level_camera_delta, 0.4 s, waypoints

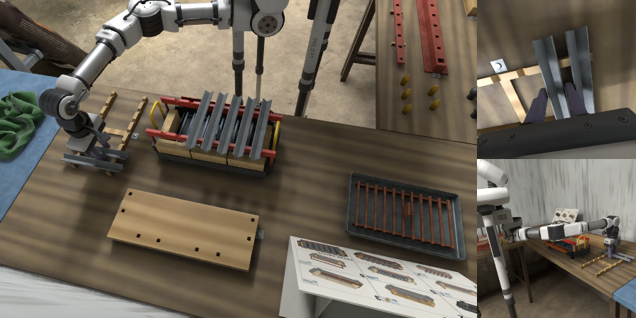R -444 741 435, 0 100 0, -23 0 -97, 33. Base. Camera 770, -2 88 48, 100 3 0

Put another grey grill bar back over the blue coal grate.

R500500500500500500485 B500500500
